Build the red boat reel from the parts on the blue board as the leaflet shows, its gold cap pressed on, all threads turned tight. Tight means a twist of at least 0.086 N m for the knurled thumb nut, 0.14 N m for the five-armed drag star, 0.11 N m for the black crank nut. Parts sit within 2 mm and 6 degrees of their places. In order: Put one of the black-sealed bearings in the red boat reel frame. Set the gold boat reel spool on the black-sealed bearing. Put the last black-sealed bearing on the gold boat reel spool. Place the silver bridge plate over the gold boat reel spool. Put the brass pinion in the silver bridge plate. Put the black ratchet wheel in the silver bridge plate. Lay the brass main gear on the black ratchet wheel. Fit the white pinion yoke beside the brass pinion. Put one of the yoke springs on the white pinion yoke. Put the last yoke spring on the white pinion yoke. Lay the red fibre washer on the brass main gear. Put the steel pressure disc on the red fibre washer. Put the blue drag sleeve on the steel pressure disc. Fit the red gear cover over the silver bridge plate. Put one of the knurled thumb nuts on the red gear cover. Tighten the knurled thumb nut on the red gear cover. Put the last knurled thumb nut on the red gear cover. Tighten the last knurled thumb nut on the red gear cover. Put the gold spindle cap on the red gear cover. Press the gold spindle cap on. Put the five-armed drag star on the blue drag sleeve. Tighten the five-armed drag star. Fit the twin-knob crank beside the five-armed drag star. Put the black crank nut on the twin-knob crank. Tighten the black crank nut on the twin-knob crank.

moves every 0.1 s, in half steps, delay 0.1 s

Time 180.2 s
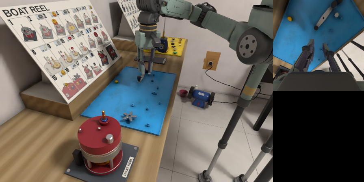C533 R509572409500600499589501545027e578529462

R523524592503404499500e575492507
R522526589500404500500e571506505
R518528573500422500500
R511528548502446501500
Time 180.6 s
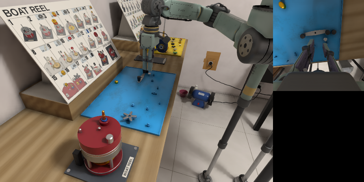C533 R514577428500600499540501592027e595530464

R506518526502470501500
hold
hold
hold
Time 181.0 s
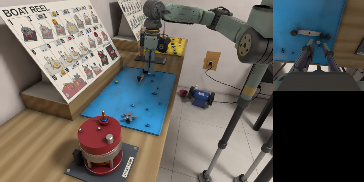C533 R515580433500600499522501598027e599533464

hold
R500500500501506498500
R500500500501510498500
R500500500500508500500
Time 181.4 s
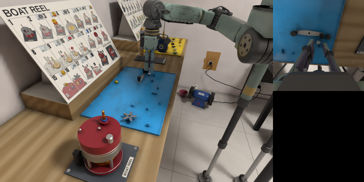C533 R515580433500600500525500597027e599533464

hold
hold
hold
R500520500
R502540501
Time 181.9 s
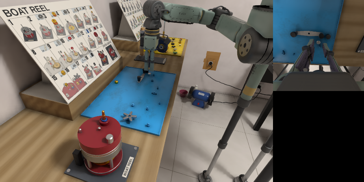C533 R515580433500600500527500596027e599533464

R499540502
R499530502
R500516500
hold
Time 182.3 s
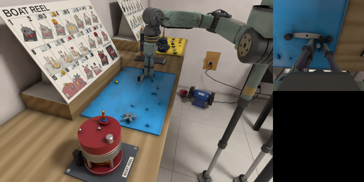C533 R515588433500600500527500596027e600537464

hold
hold
R500500500500500500473
hold
hold
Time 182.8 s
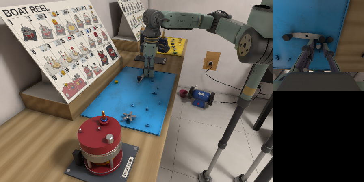C533 R515589433500600500527500596025e600537464

hold
hold
hold
hold
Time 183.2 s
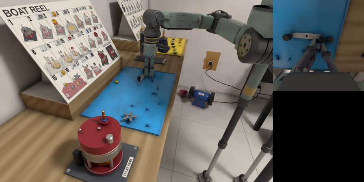C533 R515589433500600500527500596013e600537464

hold
hold
hold
R500474500
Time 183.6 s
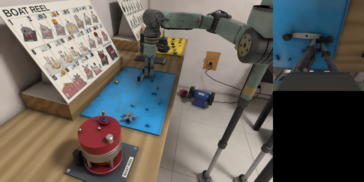C533 R515589433500600500527500596013e600537464

R498444499
R494424490500498500500
R491418476500496500500e482426494
R482424455500494500500e468420491
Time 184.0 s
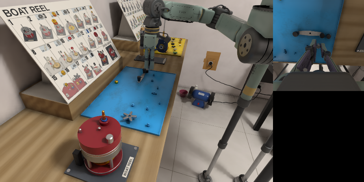C533 R514576431500600500526500596013e598532464

R474434434500492500500e448442490
R466452415498490499500e428460488
R462468406498490499500e417468484
R461478401500490500500
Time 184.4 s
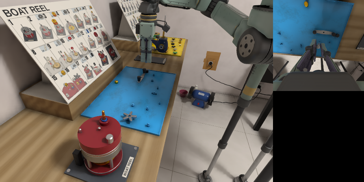C533 R509564417500600500520500598013e588518462

R459480400499488502500
R461482403499488502500
R461480401500488500500
R461480403500488500500
